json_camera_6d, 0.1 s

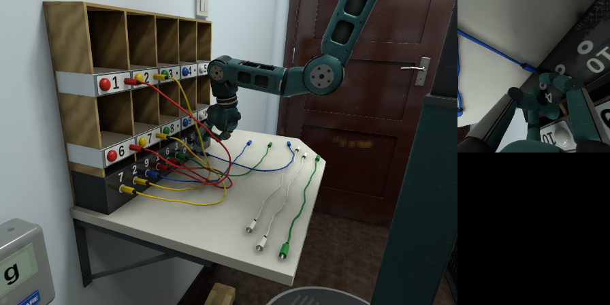R -71 -32 962, -47 64 61, -80 -61 2, 30, tips 0 30 107, 18 10 152, -17 10 152. Base. Camera 353, 4 -94 -35
{"arm": {"position": [-0.071, -0.032, 0.962], "rotation": [-0.381, 0.471, -0.795, -0.795, -0.606, 0.022], "gripper": 0.030, "thumb": [0.000, 0.030, 0.107], "index": [0.018, 0.010, 0.152], "middle": [-0.017, 0.010, 0.152]}, "base": [0.000, 0.000, 0.000]}

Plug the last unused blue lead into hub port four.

{"arm": {"position": [-0.069, -0.028, 0.961], "rotation": [-0.402, 0.436, -0.805, -0.784, -0.618, 0.056], "gripper": 0.030, "thumb": [0.000, 0.030, 0.107], "index": [0.017, 0.010, 0.152], "middle": [-0.018, 0.011, 0.152]}, "base": [0.000, 0.000, 0.000]}
